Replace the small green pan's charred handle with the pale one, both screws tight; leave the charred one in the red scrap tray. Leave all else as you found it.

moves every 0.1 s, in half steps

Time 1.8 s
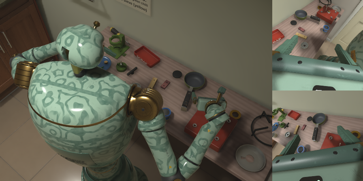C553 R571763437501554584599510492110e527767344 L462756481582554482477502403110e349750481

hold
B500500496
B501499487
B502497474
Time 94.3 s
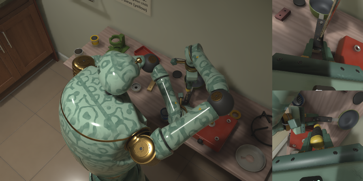C553 R554773459500600500517500599028e567706389 L555813459530561573592500462025e508753479

R498500499502602501500
R498498499502604501500
R498498499500604500500
R498500499500602500500e497496501
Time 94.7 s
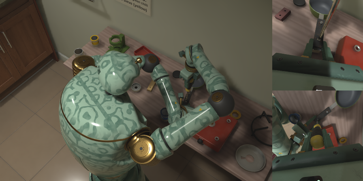C553 R554773459500600500579501561028e568707389 L555813459530561573592500462025e508753479

R498500499500604500500
R498498499502604501500
R498498499502604501500
R498500499500598500500
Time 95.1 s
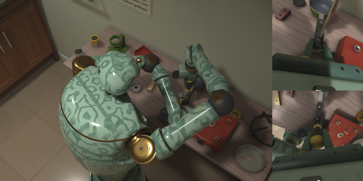C553 R554773459500600500600500490028e568707388 L555813459530561573592500462025e508753479

R498502499500578500500
R497506501500552500500
R498508499500526500500
R498506499500504500500
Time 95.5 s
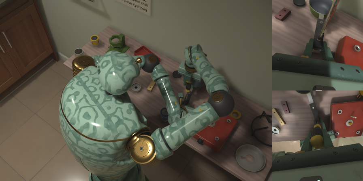C553 R554774459500600500587500451028e568708389 L555813459530561573592500462025e508753479

R499504497500468500500
R500504500498442499500
R500504500497454501500
hold
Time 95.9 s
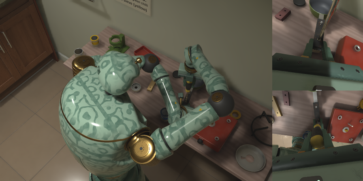C553 R554774459500600500597500476028e568707389 L555813459530561573592500462025e508753479

R499504497500494500500
hold
hold
R500504500497454501500
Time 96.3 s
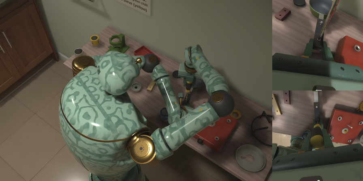C553 R554774459500600501598500478028e568707388 L555813459530561573592500462025e508753479

R500504500498408499500
R501504498498388499500
R501504498498386499500
R503504499498386499500
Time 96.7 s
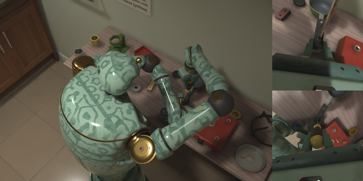C553 R554774459500600500588500547028e568707389 L555813459530561573592500462025e508753479

R500504500498386499500
R500504500498384499500
R500504500498386499500
R500504500498384499500
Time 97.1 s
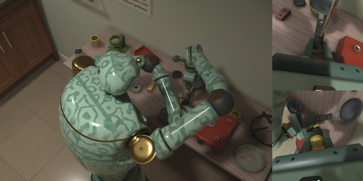C553 R554774459500600500526500597028e568706389 L555813459530561573592500462025e508753479

R500504500498384499500
R500504500498386499500
R500504500498386499500
R500504500498386499500
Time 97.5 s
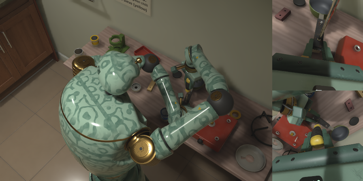C553 R554774460500600500447500585028e567706389 L555813459530561573592500462025e508753479

R498504499498392499500
R498504499498430499500
R500504500498472499500
hold
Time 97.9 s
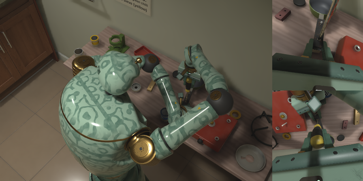C553 R554774460500600500413500549028e567706389 L555813459530561573592500462025e508753479

R501504498500498500500
hold
hold
R500494500
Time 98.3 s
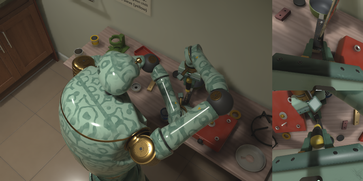C553 R554774460500600500412500548028e567706389 L555813459530561573592500462025e508753479

R500484500
R498466499
R500450496500502500500 L498500499500500500515
R512438479500510500500
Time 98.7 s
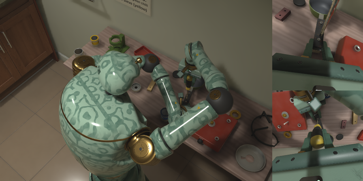C553 R554768459500600500413500549028e566703388 L555813459530561573592500462031e508753479

R527438459500520500500
R538460440500528500500 L502500501492500503500
R546484430500534500500 L502498505485500505500
R548498426499538502500 L504496512477498508500
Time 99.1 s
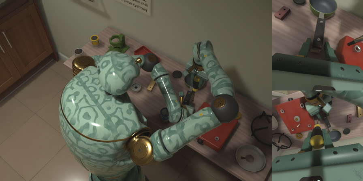C553 R562760448500600500423500564028e568698376 L555813459529566570592500462040e507753481

R548500426500538500500 L504496517472498513500
R548500426498538499500 L506496517466500515500e475518553
R548498426498538499500 L506496517465500514500
R548498426500536500500 L506496517466500515500
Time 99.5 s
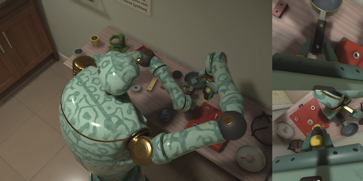C553 R572760433500600500444500583028e571700360 L556812463521582552593500462040e503756492

R546500430500536500500 L506498517469500514500
R537500444498528499500 L506502513475500510500
R526498461498520499500e495498468 L504506512483500506500
R512498481 L499506508490500503500
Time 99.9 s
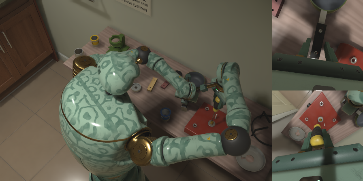C553 R581760421500600500463500593028e571701349 L558812466515592536593500462040e499758497

R502498494500504500500
hold
L500498500500500500460
hold
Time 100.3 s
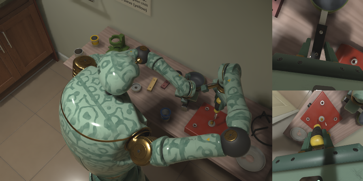C553 R581760420500600500464500593028e571701349 L558812466514593534593500462038e498759498

hold
hold
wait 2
L498492499
L498484499
